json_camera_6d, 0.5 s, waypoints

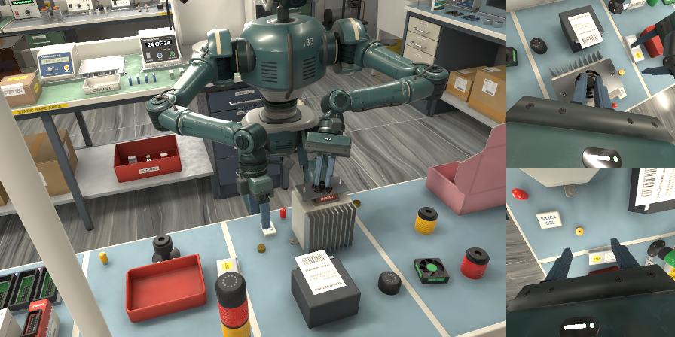R 17 121 951, 11 92 37, 35 32 -88, 72. L 177 34 961, -17 98 -10, -94 -14 31, 15. Base. Camera 756, -5 -83 -55
{"right": {"position": [0.017, 0.121, 0.951], "rotation": [0.930, -0.227, 0.290, 0.352, 0.317, -0.881], "gripper": 0.072}, "left": {"position": [0.177, 0.034, 0.961], "rotation": [-0.287, -0.144, -0.947, -0.942, -0.136, 0.307], "gripper": 0.015}, "base": [0.000, 0.000, 0.000]}

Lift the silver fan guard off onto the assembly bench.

{"right": {"position": [0.014, 0.075, 0.916], "rotation": [0.768, 0.053, -0.638, -0.624, 0.283, -0.728], "gripper": 0.072}, "left": {"position": [0.177, 0.034, 0.961], "rotation": [-0.286, -0.147, -0.947, -0.942, -0.137, 0.306], "gripper": 0.000}, "base": [0.000, 0.000, 0.000]}
